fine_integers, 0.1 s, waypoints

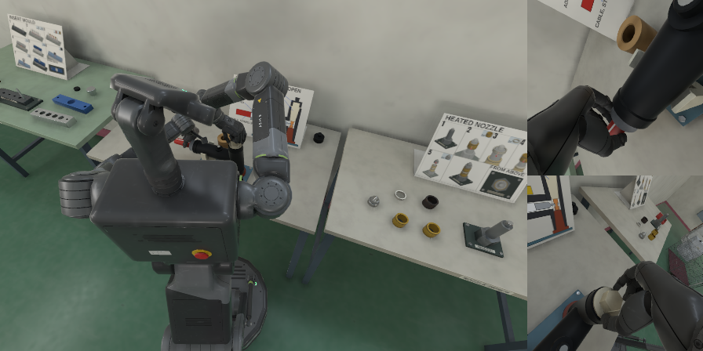R 450 -92 223, 0 -1 -100, -8 -100 1, 28, tips 15 17 124, 15 76 125, 6 44 74, -10 41 65, -22 39 59. L 539 147 112, -1 45 -89, -91 36 20, 23, tips 15 -27 124, 21 -64 125, 4 -66 125, -13 -61 121, -27 -62 110. Base. Camera -331 -190 996, 61 -2 -79, 0 -100 3
45033,-9195,22302,31313,-1320,-73,2752,1544,1731,12409,1513,7611,12488,648,4356,7392,-971,4081,6536,-2177,3911,5860,53867,14702,11197,-15483,23783,5825,2331,1497,-2662,12429,2096,-6434,12549,434,-6553,12497,-1275,-6063,12111,-2713,-6209,10954,0,0,0

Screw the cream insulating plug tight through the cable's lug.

45130,-9290,22249,30000,9261,55,2763,1581,1673,12411,1511,7613,12469,649,4357,7403,-972,4023,6594,-2159,3919,5868,53914,14575,11226,-15507,23900,5974,859,1587,-5438,11479,2013,-4481,11800,456,-5992,12267,-1272,-5866,12096,-2707,-6206,10955,9,-23,11
